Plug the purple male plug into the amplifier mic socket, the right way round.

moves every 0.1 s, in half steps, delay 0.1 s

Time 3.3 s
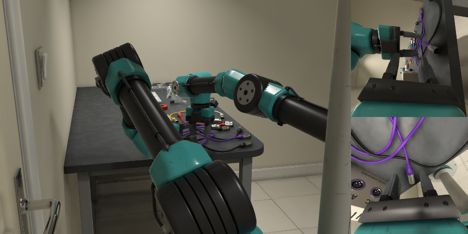C516 R520628617500600500590500457046 L507621601561510579489599497045

R500514500
R500526500
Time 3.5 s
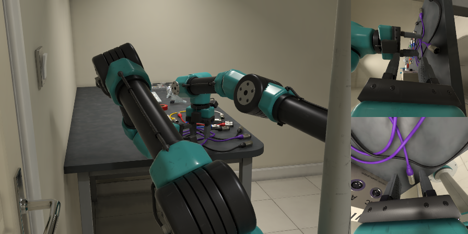C516 R520628617500600500590500457039 L507621601561510579489599497045

R500534500
R502536501
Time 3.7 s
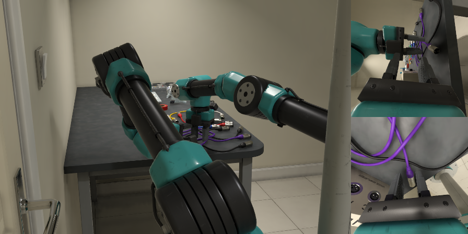C516 R520632617500600500590500457030 L507621601561510579489599497045

R502530501
R500522500
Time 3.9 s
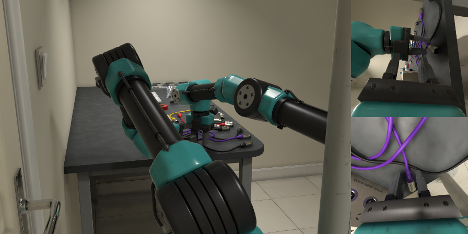C516 R521635617500600500590500457030 L507621601561510579489599497045

R500512500
R500506500
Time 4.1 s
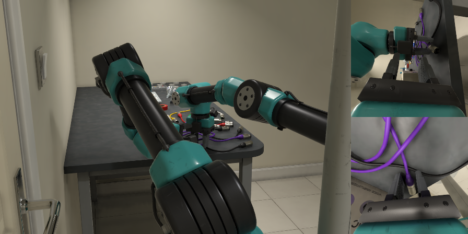C516 R521637617500600500590500457030 L507621601561510579489599497045

hold
hold
R500500500500500500470
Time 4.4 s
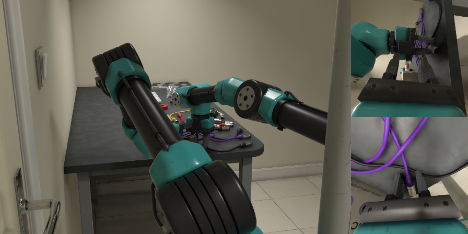C516 R521638617500600500590500457030 L507621601561510579489599497045

hold
hold
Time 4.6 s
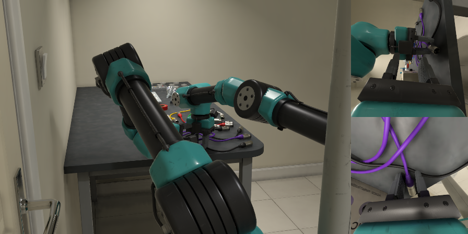C516 R521638617500600500590500457023 L507621601561510579489599497045

hold
hold
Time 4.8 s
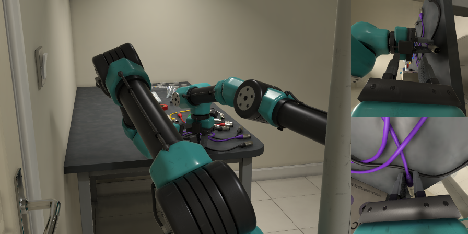C516 R521638617500600500590500457018 L507621601561510579489599497045

hold
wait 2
R500496500 L503500503
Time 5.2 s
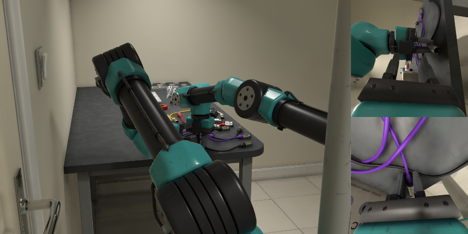C516 R521638617500600500590500457018 L507621601561510579489599497045

R500490500 L506502507
R500480500501502503500 L507502509
